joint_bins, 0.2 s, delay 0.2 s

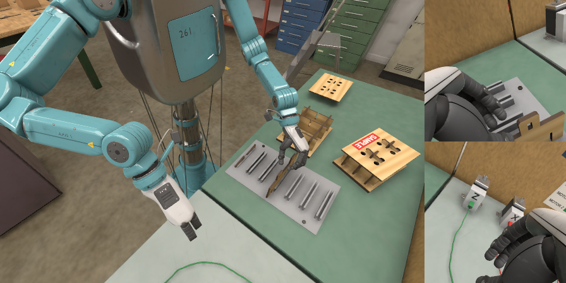R joints 15 68 -27 108 43 -55 53, 450 -396 1117, 3 14 -99, 97 -26 0, 23, tips 15 28 124, 21 65 126, 4 66 125. L joints 32 3 -43 65 16 -44 47, 529 -17 994, -1 -42 -91, -100 1 1, 17, tips 15 -30 124, 21 -62 125, 4 -63 125. Torso joints 553. Base. Camera 622 -494 1587, -45 49 -74, 75 66 -2

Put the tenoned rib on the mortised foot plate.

128 128 128 128 128 128 128 60 128 128 128 128 128 128 128 128 128 128 128 128 128 128 128 128 46 128 128 128 128 128 128 128 128 128 128 128 128 128
